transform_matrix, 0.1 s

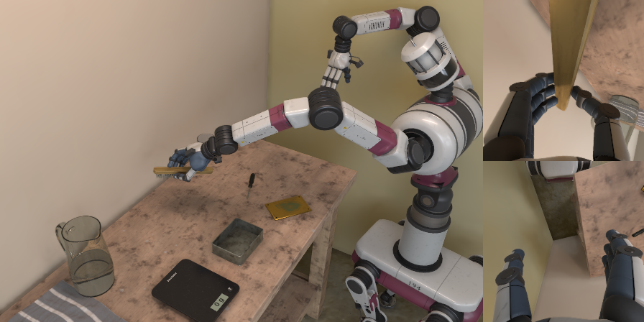R 496 8 304, 0 0 -100, 0 100 0, 126, tips 0 -75 145, 23 74 147, 0 74 147, -23 74 147. L 669 707 190, 68 34 -65, -71 54 -46, 20, tips 0 20 145, 23 -14 146, 0 -18 147, -23 -15 146. Camera -363 1520 1144, 55 -60 -58, -74 -67 0
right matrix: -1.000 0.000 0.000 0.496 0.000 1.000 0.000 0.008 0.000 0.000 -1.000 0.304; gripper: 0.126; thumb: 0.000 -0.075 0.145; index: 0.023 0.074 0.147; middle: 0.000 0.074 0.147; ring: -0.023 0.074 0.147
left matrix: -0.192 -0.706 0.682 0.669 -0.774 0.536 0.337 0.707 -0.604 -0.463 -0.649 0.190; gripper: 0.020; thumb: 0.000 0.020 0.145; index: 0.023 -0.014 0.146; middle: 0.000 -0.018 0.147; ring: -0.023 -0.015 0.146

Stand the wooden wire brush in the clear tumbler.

right matrix: -1.000 0.000 0.001 0.496 0.000 1.000 0.000 0.008 -0.001 0.000 -1.000 0.304
left matrix: -0.231 -0.590 0.774 0.692 -0.708 0.647 0.282 0.670 -0.667 -0.483 -0.567 0.208; gripper: 0.005; thumb: 0.000 0.000 0.136; index: 0.023 -0.005 0.143; middle: 0.000 -0.004 0.142; ring: -0.023 -0.007 0.143
